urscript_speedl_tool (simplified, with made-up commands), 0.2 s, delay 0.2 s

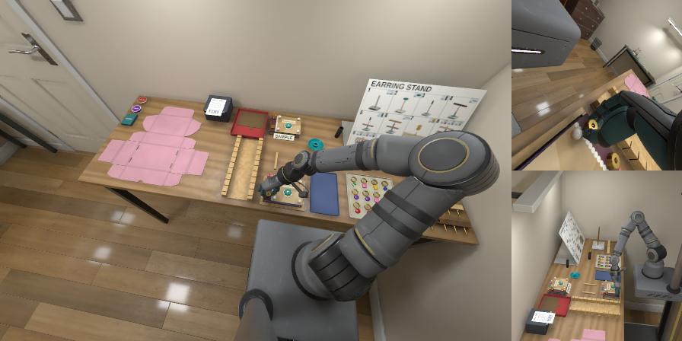R 50 666 284, 0 100 0, -100 0 -7, 14, tips 13 25 104, 18 53 106, 3 52 106. Base. Head 9 60. Camera 708, 0 86 50, 100 0 0

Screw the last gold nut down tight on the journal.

speedl(in_tool([0.000, 0.000, 0.000, -0.01, -0.01, -2.15]), a=5)
rq_move(193)
set_thumb([0.001, -0.010, 0.002])
set_index([0.002, 0.011, 0.001])
set_middle([-0.001, 0.011, 0.001])
set_base([0.000, 0.000, 0.00])
set_head([0.00, 0.00])
